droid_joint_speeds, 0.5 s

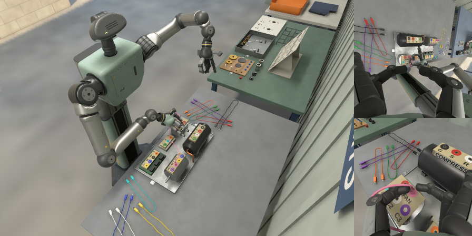R joints 27 23 -91 118 24 -53 116, 372 160 112, 54 63 -56, 76 -65 2, 10, tips 0 -15 129, 23 103 129, 0 13 131, -23 102 129. L joints 150 88 -120 122 -82 34 -136, 424 330 414, 23 -52 -82, -7 -85 52, 22, tips 0 21 129, 23 -103 129, 0 -19 130, -23 -100 132. Torso joints 816. Base. Camera 905 -640 1247, -38 54 -75, 84 55 -4

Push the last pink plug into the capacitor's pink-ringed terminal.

[0.00, 0.00, 0.00, 0.00, 0.00, 0.00, 0.00, 1.00, 0.000, 0.009, 0.001, 0.000, 0.000, 0.000, 0.000, -0.016, 0.000, 0.000, 0.000, 0.000, 0.00, 0.00, 0.00, 0.00, 0.00, 0.00, 0.00, 0.82, 0.000, 0.000, 0.000, 0.000, 0.000, 0.000, 0.000, 0.000, 0.000, 0.000, 0.000, 0.000, 0.000, 0.000, 0.000, 0.000]
